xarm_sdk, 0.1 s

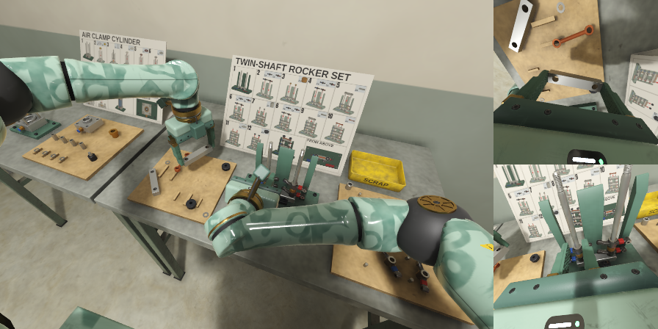R 497 75 108, 93 -10 -35, -10 -99 1, 23. L 542 287 98, -1 0 -100, 87 -49 -1, 97. Base. Camera 145 23 522, 66 19 -72, 27 -96 0
right.set_servo_cartesian([496.6, 74.6, 107.7, 177.5, -69.7, -3.4])
right.set_gripper_position(179)
left.set_servo_cartesian([542.4, 286.7, 98.2, -179.6, 0.2, 60.4])
left.set_gripper_position(752)
base.move(0.0, 0.0, 0.0)

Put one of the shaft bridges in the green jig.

right.set_servo_cartesian([457.4, 65.2, 120.0, 177.5, -62.3, -3.1])
left.set_servo_cartesian([538.1, 252.0, 138.3, -179.7, 0.2, 53.2])
left.set_gripper_position(726)
base.move(-0.1, 0.0, 0.0)
